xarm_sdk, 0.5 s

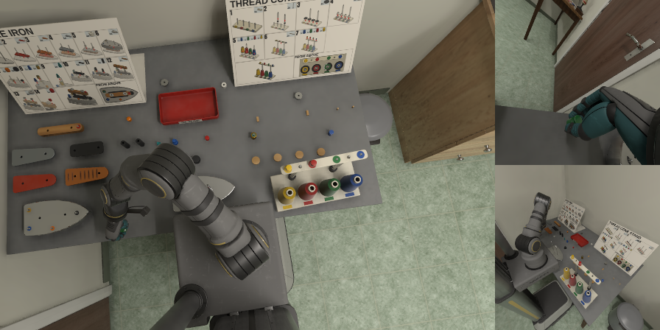R 160 369 38, 0 0 -100, -79 62 0, 8, tips 12 27 105, 18 47 105, 3 48 105. Base. Camera 102 -15 1095, 19 -3 -98, -15 -99 0
arm.set_servo_cartesian([159.8, 368.6, 38.1, 179.9, 0.1, -128.1])
arm.set_gripper_position(84)
arm.move_thumb(12.4, 27.2, 104.6)
arm.move_index(17.6, 47.5, 105.4)
arm.move_middle(3.4, 48.1, 105.1)
base.move(0.0, 0.0, 0.0)

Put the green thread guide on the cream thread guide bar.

arm.set_servo_cartesian([208.9, 333.2, 133.0, 179.6, -0.1, -149.8])
arm.set_gripper_position(0)
arm.move_thumb(14.4, 44.2, 98.6)
arm.move_index(17.3, 36.5, 100.4)
arm.move_middle(3.8, 42.4, 102.4)
base.move(-0.1, -0.1, 0.0)
